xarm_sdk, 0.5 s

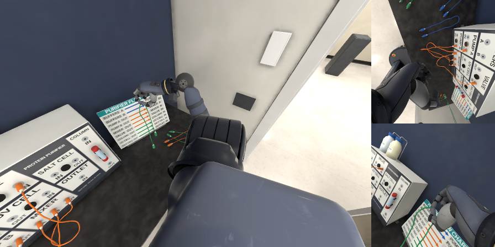R 416 -417 425, 53 22 -82, 81 16 57, 0, tips 18 38 107, 19 51 108, 6 45 63, -10 43 56, -22 42 51. L 461 231 405, 27 -93 -26, -1 -27 96, 21, tips 17 -22 107, 17 -72 108, 6 -43 74, -10 -40 66, -21 -39 59. Base. Head -70 47. Camera 77 -75 769, 23 -64 -74, -94 -34 0
right.set_servo_cartesian([415.8, -416.5, 424.7, 145.1, -5.1, 104.9])
right.set_gripper_position(0)
right.move_thumb(17.6, 38.4, 107.1)
right.move_index(19.1, 50.9, 108.3)
right.move_middle(6.3, 45.0, 62.7)
right.move_ring(-10.0, 42.9, 55.9)
right.move_little(-21.8, 41.6, 50.9)
left.set_servo_cartesian([461.5, 231.2, 405.4, 105.2, -4.9, 14.8])
left.set_gripper_position(185)
left.move_thumb(17.0, -21.8, 106.7)
left.move_index(16.6, -72.0, 108.0)
left.move_middle(6.5, -43.3, 74.1)
left.move_ring(-9.7, -40.2, 66.0)
left.move_little(-21.1, -39.1, 59.2)
base.move(0.0, 0.0, 0.0)
head.move(-70.0, 47.3)

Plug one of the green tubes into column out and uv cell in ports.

right.set_servo_cartesian([436.2, -304.0, 409.5, 151.5, -0.2, 125.8])
right.set_gripper_position(4)
right.move_thumb(18.7, 47.9, 102.0)
right.move_index(21.5, 41.9, 102.3)
right.move_middle(6.3, 44.5, 63.1)
right.move_ring(-10.4, 42.5, 55.9)
right.move_little(-21.4, 41.6, 50.8)
left.set_servo_cartesian([461.6, 231.3, 405.4, 105.2, -4.8, 14.8])
left.set_gripper_position(186)
left.move_thumb(17.0, -21.2, 106.7)
left.move_index(17.0, -72.7, 107.8)
left.move_middle(6.4, -43.3, 74.2)
left.move_ring(-9.8, -40.1, 66.0)
left.move_little(-21.7, -38.9, 59.3)
base.move(0.1, 0.0, 0.0)
head.move(-69.9, 47.3)
